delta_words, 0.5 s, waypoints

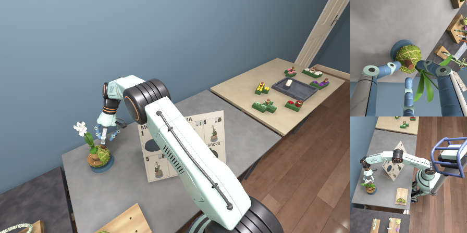R -350 611 486, -28 88 -38, -73 -45 -52, 41, tips 0 -28 146, 25 14 147, -25 15 147. Base. Camera 765, 0 68 73, 100 0 0

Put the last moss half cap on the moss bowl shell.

R right 3 up 8 away 3 tipaway 0 open 1i500500500m500500500
